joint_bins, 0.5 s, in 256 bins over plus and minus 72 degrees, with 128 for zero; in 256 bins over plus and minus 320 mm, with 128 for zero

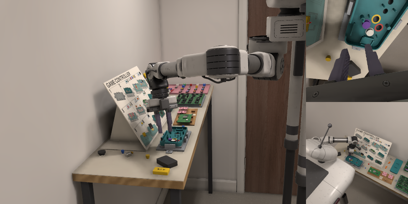R joints -72 100 96 122 86 95 8, 607 134 76, -15 23 -96, -83 -55 0, 29. Torso joints 672. Base. Camera 328 1249 483, 27 -93 -25, -96 -26 -6

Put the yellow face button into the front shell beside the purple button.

108 119 123 110 131 114 218 67 128 128 128 128
